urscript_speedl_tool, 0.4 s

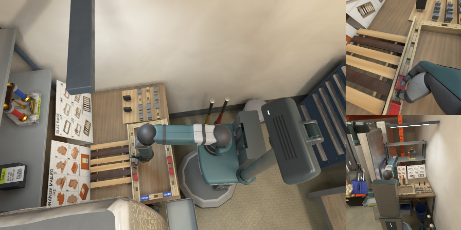R -312 1568 319, -46 67 -59, -5 64 77, 6, tips 15 33 124, 15 63 125, 7 44 75. Base. Camera 1640, -3 91 40, 100 3 0

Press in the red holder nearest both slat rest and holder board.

speedl(in_tool([0.019, -0.017, -0.018, 0.00, -0.22, -0.42]), a=5)
rq_move(197)
set_thumb([0.000, -0.027, 0.000])
set_index([0.002, 0.016, 0.000])
set_middle([0.000, 0.000, 0.000])
set_base([0.000, 0.000, 0.000])
